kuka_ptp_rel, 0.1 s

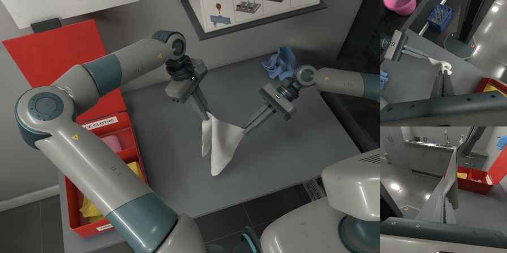R joints 62 45 -74 107 -58 53 -61, 506 -27 221, -23 85 -48, 97 24 -4, 3. L joints 116 34 -113 103 -49 72 -84, 529 103 345, -27 -27 -92, -65 76 -4, 3. Torso joints 744. Base. Camera 2 270 1126, 54 -12 -83, -30 -95 -6

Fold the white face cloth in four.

R: PTP_REL {A1 1.50, A2 0.87, A3 -0.91, A4 1.32, A5 -1.40, A6 -0.20, A7 2.41}
R: GRIP(0.4)
L: PTP_REL {A1 0.19, A2 0.99, A3 -0.75, A4 1.40, A5 -0.34, A6 -2.16, A7 3.04}
L: GRIP(0.0)
